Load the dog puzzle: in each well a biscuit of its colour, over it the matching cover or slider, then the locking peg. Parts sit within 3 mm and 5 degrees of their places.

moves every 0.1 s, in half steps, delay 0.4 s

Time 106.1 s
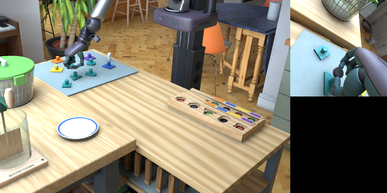C527 R424670652500600501416500446011t517528606i518564608m506544564r490542557l479541552e483547706

R627500427499478498500
R627500427499478498500
R628500428499478498500
R628498428500478500500
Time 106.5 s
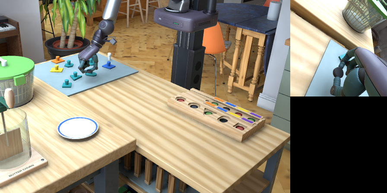C527 R444670640499600500423499436011t517528606i518564608m506544564r490542557l479541552e483546707

R628498428500478500500e540504442
R627498427500478500500
R627500427500478500500
R625498427500478500500
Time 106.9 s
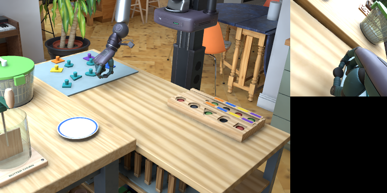C527 R464670628500600500432500427011t517528606i518564608m506544564r490542557l479541552e487547701

R627498427500478500500
R628498428499480498500
R628498428498480499500
R626498429498478501500
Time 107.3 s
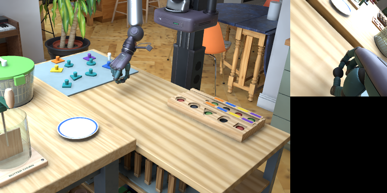C527 R485670615500600500441500419011t517528606i518564608m506544564r490542557l479541552e493547692

R625498427498478501500
R625498427500478500500
R626498429500478500500
R628498428500478500500
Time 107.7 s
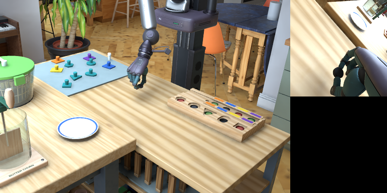C527 R506670603500600500451500413011t517528606i518564608m506544564r490542557l479541552e501549682

R628498428498478501500
R627498427498478501500
R625496427498478499500
R626496429499478498500
